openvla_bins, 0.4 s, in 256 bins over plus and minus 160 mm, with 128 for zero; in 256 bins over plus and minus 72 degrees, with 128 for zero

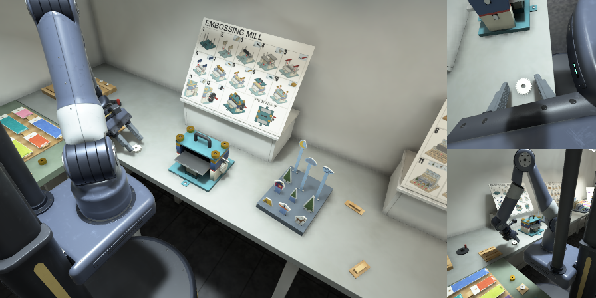R -325 -23 1020, 57 72 39, -30 62 -72, 55. Base. Camera 702, 5 -75 -66

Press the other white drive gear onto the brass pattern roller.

127 138 137 128 128 128 129 128 128 128
